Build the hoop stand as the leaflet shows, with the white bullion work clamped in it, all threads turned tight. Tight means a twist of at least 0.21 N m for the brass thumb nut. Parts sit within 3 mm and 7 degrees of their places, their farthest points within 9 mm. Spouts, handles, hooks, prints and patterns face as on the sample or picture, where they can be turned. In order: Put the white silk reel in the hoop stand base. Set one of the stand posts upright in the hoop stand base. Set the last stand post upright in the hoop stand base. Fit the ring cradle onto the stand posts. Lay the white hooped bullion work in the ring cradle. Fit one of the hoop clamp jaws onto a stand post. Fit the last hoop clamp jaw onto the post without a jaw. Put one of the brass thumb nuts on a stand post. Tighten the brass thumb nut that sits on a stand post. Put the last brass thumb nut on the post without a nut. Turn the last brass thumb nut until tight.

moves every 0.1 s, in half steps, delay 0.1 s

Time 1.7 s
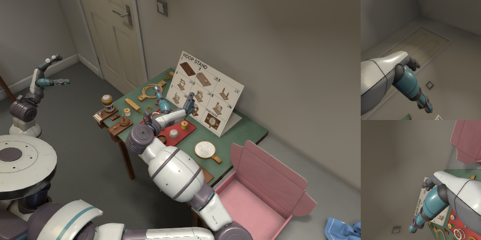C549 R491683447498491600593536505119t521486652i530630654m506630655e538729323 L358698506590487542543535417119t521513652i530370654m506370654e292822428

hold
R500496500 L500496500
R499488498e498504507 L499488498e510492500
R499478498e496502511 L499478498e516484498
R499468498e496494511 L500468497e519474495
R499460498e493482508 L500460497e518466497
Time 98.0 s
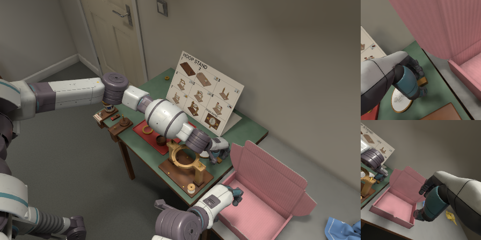C549 R531708341531594515570467564056t521520653i530596655m506596654e445676213 L541783437502600499424501434037t521471653i533413654m509413655e422706480

L500500500
hold
hold
hold
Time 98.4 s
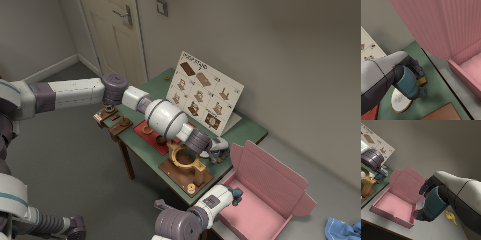C549 R531708341531594515570467564056t521520653i530596655m506596654e445676213 L541783437502600499424501434038t521471653i533413654m509413655e422707480

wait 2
Lm500502500
Lt500496500i500504500m500505499
Lm500505499
Lt500496500i500504500m500505500
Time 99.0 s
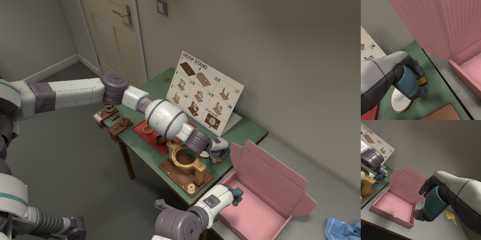C549 R531708341531594515570467564056t521520653i530596655m506596654e445676213 L541783437502600499424501434034t522470653i533415654m509416654e422707480

Lt500497500i500504500m500504500
Lt500497500i500504500m500504500
Lt500497500i500504500m500505500
Lt500497500i500504500
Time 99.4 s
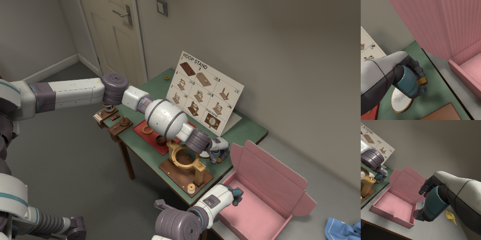C549 R531708341531594515570467564056t521520653i530596655m506596654e445676213 L541783437502600499424501434024t522465653i533421654m509421654e422707480

Lt500496500i500504500m500504500
Li500504500m500505500
Lt499501500i500504500m500499500
Lt500496499i500501500m500502499
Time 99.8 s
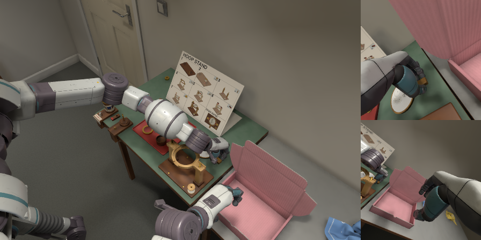C549 R531708341531594515570467564056t521520653i530596655m506596654e445676213 L541783437502600499424501434019t522464653i534424655m509425655e422707480

Lt501483496i499506498m499507497
Lt503472491i498511496m499513495
Lt503469489i498514495m499514494
Lt503469488i498515494m499515493
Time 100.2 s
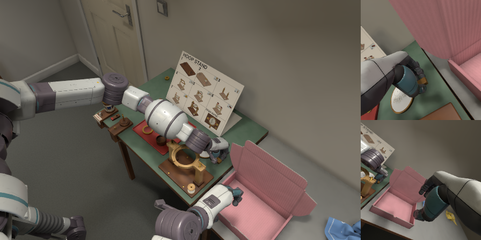C549 R531708341531594515570467564056t521520653i530596655m506596654e445676213 L541783437502600499424501434016t522461653i533425654m509425654e422707480

Lt503470489
hold
Li497515495
hold
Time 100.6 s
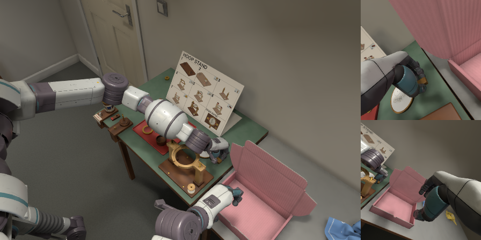C549 R531708341531594515570467564056t521520653i530596655m506596654e445676213 L541783437502600499424501434016t522461653i534425654m509425654e422707480

L500492500
L500474500500502500500
L497454500500508497500
L496438498502514493500
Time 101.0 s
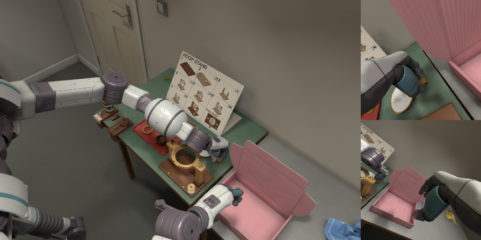C549 R531708341531594515570467564056t521520653i530596655m506596654e445676213 L541780437502600499424501435016t522461653i533425655m509425654e422706481

L493432498503522490500e480466540
L492426496505528486500e474462548
L488428494506534485500e466464551
L483430491505536484500e462470552
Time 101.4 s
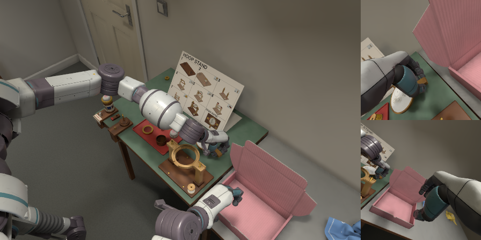C549 R531708341531594515570467564056t521520653i530596655m506596654e445676213 L540766437510599502415509449016t522461653i533425655m509425654e418700488

L480428490505536484500e458468550
L473430488506536485500e458468547
L471430485509536486500e458466544
L463436481509536488500e460468543
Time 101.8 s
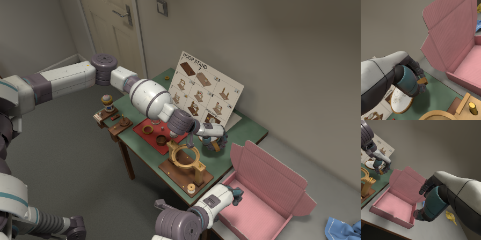C549 R531707341531594515570467564056t521520653i530596655m506596654e445676213 L535751434522598503406522472016t522461653i533425655m509425654e410693498

L456438476509536488500e459464541
L451440472510538493500
L445448467509538496500
L441456465508538501500
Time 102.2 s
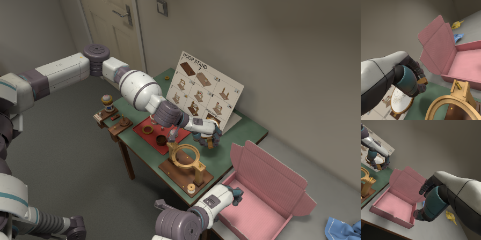C549 R531708341531594515570467564056t521520653i530596655m506596654e445676213 L525738428530595504405530502016t522461653i533425655m509425654e401684508

L437468463508538507500e472452526
L435474461507538510500e480446523
L435484461505538514500
L435494461505538516500
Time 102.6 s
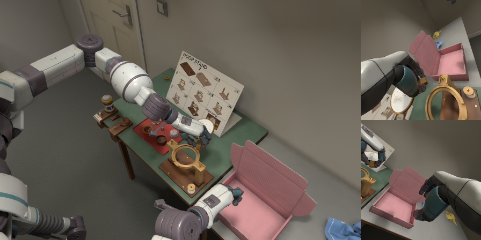C549 R531708341531594515570467564056t521520653i530596655m506596654e445676213 L512733421526596502407525528016t522461653i533425655m509425654e396676513

L438496462505536519500
L438506462506536521500
L439514463503536520500e506460498
L442520464501536522500
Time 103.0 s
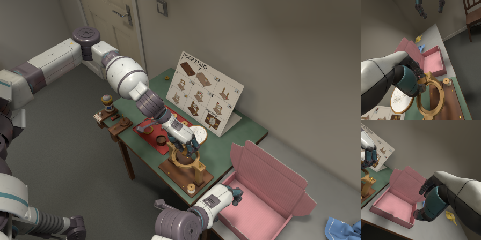C549 R531708341531594515570467564056t521520653i530596655m506596654e445676213 L500733414517599501414514549016t522461653i533425655m509425654e395670514

L446524466500534520500
L451530469501530517500
L458534474501524514500
L467536480500516510500
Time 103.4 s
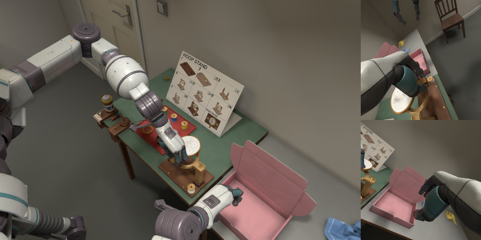C549 R531708341531594515570467564056t521520653i530596655m506596654e445676213 L489738408505600500426504567016t522461653i533425655m509425654e396665513

L479532486500510507500e509506496
L490520493e506502498
Le503498498
Lt502470489i498516494
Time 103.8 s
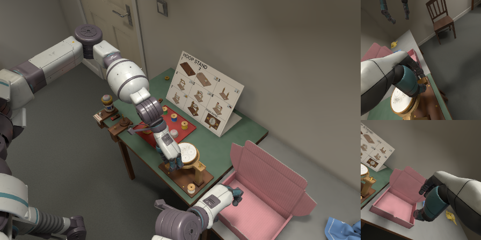C549 R531708341531594515570467564056t521520653i530596655m506596654e445676213 L485744405501600500430501572016t522461653i533425655m509425654e398667512

hold
hold
L501504502498500501500
L505506504
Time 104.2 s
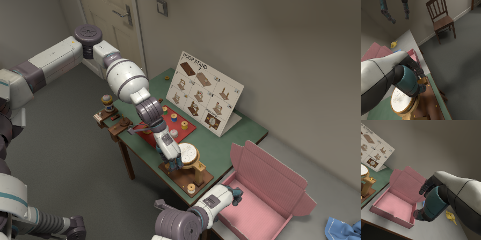C549 R531708341531594515570467564056t521520653i530596655m506596654e445676213 L485744405501600500430501571016t522461653i533425654m509425654e398667512

L505510506497500502500
L505510504
L502508503
L500508500
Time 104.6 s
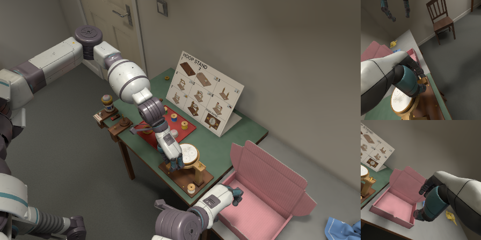C549 R531708341531594515570467564056t521520653i530596655m506596654e445676213 L486746406500600498430501572016t521461653i533425654m509425654e398668512

L500508500
L500508500
L500508500
L500508500
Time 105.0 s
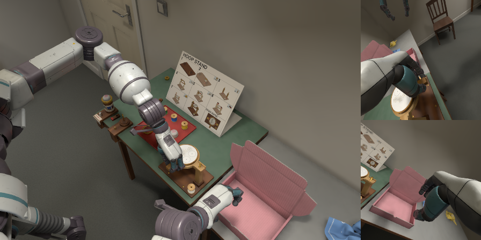C549 R531708341531594515570467564056t521520653i530596655m506596654e445676213 L486747406500600498430501572016t521461653i533425654m509425654e398669512

L499508498
L500508500
L500508500
L500506500
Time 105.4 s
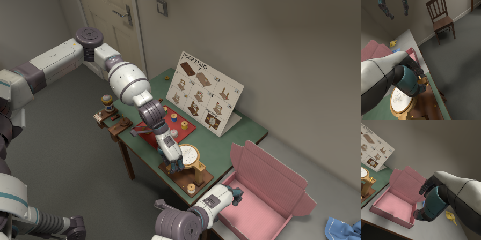C549 R531708341531594515570467564056t521520653i530596655m506596654e445676213 L486749406500600498430501572016t522461653i533425654m509425654e398670512

L500504500
L500502500
hold
hold
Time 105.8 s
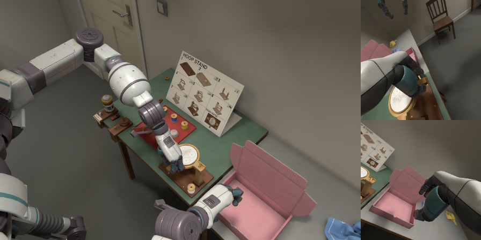C549 R531708341531594515570467564056t521520653i530596655m506596654e445676213 L486749406500600498430501572016t522461653i533425654m509425654e398670512

Lt501483495i499509497m500508497
Lt500498500i500501500m500501500
Lt500501500i500499500m500499500
hold
Lt500500499i500499500m500499500
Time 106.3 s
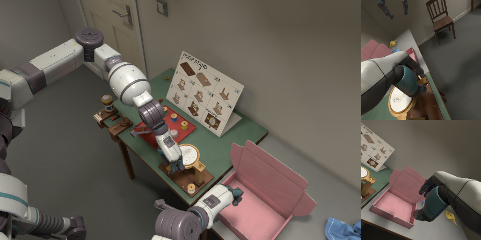C549 R531708341531594515570467564056t521520653i530596655m506596654e445676213 L486749406500600499430501571019t522464653i534424655m509424654e398670512

Li500499500m500499500
Lt500503500i500495500m500496500
Lt500508500i500491500m500490500
hold
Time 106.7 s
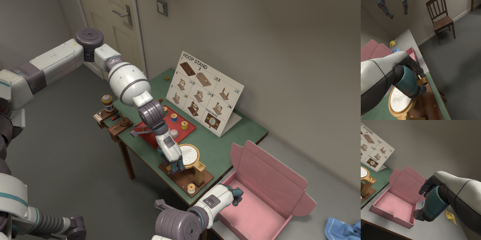C549 R531708341531594515570467564056t521520653i530596655m506596654e445676213 L486749406500600498430501572024t521465653i534421655m509421654e398670512

Lt500504500m500494500
Li500498500
hold
Lt500499500
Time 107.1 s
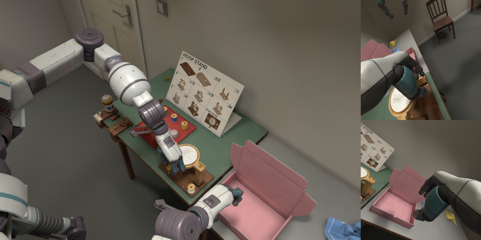C549 R531708341531594515570467564056t521520653i530596655m506596654e445676213 L486749406500600498430501572037t521471653i534414655m509413654e398670512

hold
hold
hold
hold
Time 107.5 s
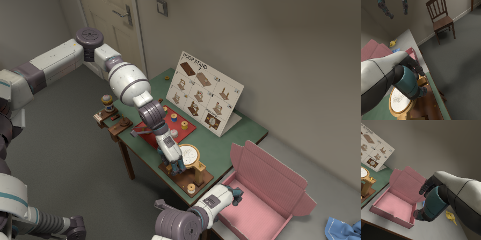C549 R531708341531594515570467564056t521520653i530596655m506596654e445676213 L486749406500600498430501572036t521470653i534414655m509413654e398670512

L500482500
L500462503e498474504
L498442514500500497500e484464512
L494438532500500493500t500499500i500501500m500501500e464466522
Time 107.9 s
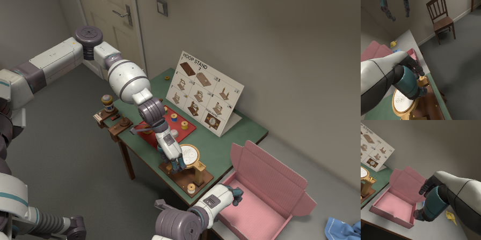C549 R531708341531594515570467564056t521520653i530596655m506596654e445676213 L486745406500600499430501572036t521470653i534414655m509413654e398668512

L487446565500496487500t500498500i500502500e429476536
L480464593501494482500t500499500i500501500e404488545
L476482611503494478500e385500547
L474498615506494475500e380512541
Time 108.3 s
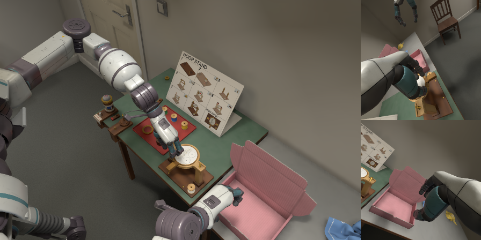C549 R531708341531594515570467564056t521520653i530596655m506596654e445676213 L484735420510599499429508570034t522469653i534415655m509414654e385663519

L476504617508492474500e380510534
L475514612509492476500e385510527
L476520611510492477500e395510520
L478520610513494480500
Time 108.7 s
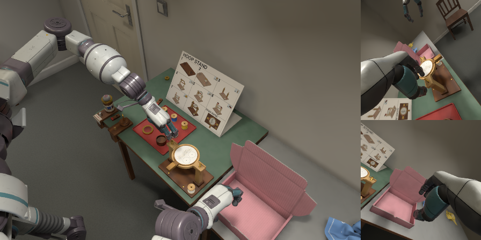C549 R531708341531594515570467564056t521520653i530596655m506596654e445676213 L479736446530595506427518566034t522469653i534415655m509414654e356665527

L478524613513494485500
L478526613512492489500
L479526611508492494500
L481530610506492498500
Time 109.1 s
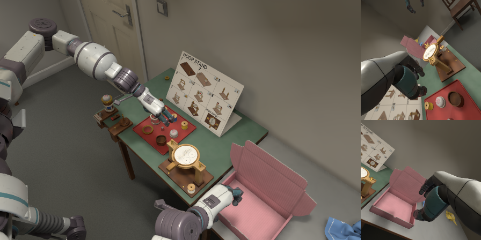C549 R531708341531594515570467564056t521520653i530596655m506596654e445676213 L476740466537592514426520565034t522469653i534415655m509414654e343666529

L484530611505492504500e457490500
L484532611503492508500e472486499
L486532611500492513500
L486536611497492515500
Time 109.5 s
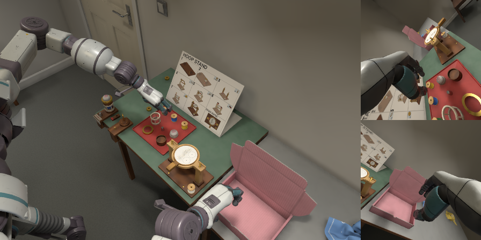C549 R531708341531594515570467564056t521520653i530596655m506596654e445676213 L473746489534592518423516561034t522469653i534415655m509414654e333665529

L486538611492492519500
L485538612490494520500
L486542611487494522500
L487544608487494522500
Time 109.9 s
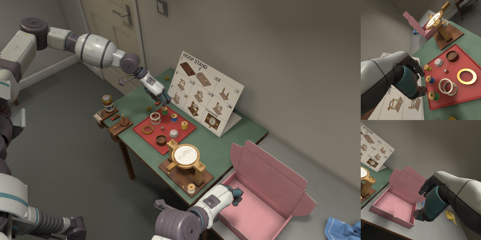C549 R531708341531594515570467564056t521520653i530596655m506596654e445676213 L469755514519597513418509556034t522469653i534415655m509414654e333666529

L487548605484492522500e536514501
L488550602485494519500e544516499
L490552593488494517500e546520498
L493552576491496512500e542524496
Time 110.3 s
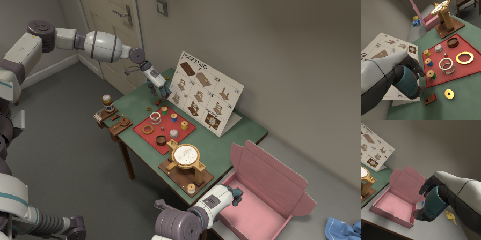C549 R531707341531594515570467564056t521520653i530596655m506596654e445676213 L466765534505600502415503552034t522469653i534415655m509414654e341670528

L492554552494496509500
L494544535496498505500
L497526515
hold
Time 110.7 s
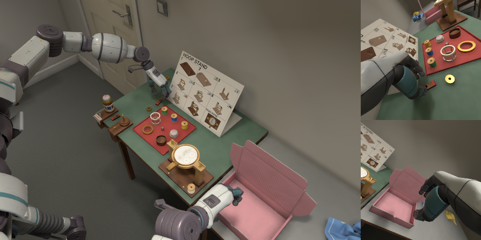C549 R531708341531594515570467564056t521520653i530596655m506596654e445676213 L465774542501600498414501551034t522469653i534415655m509414654e346674528

L502500499
hold
hold
L500500500
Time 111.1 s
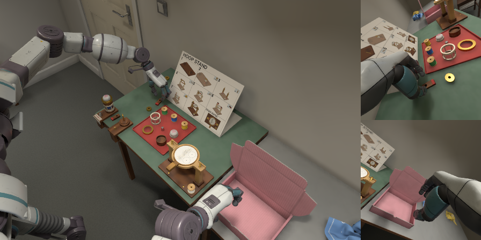C549 R531708341531594515570467564056t521520653i530596655m506596654e445676213 L465774542501600499414501551034t522469653i534415655m509414654e347675528

hold
L499504498
L498508497
L495512496
L495510496
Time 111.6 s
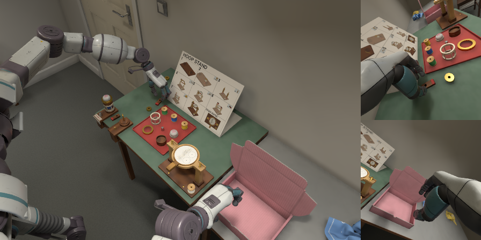C549 R531708341531594515570467564056t521520653i530596655m506596654e445676213 L465775541501600499414501551034t522469653i534415655m509414654e347675528

L495510496502498499500
L496512495
L496512495
L498512497
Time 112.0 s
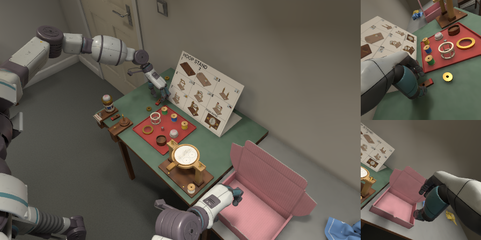C549 R531708341531594515570467564056t521520653i530596655m506596654e445676213 L464778540501600500414501550034t522469653i534415655m509414654e346676528

L499512498
L497514500
L498512501
L500512500
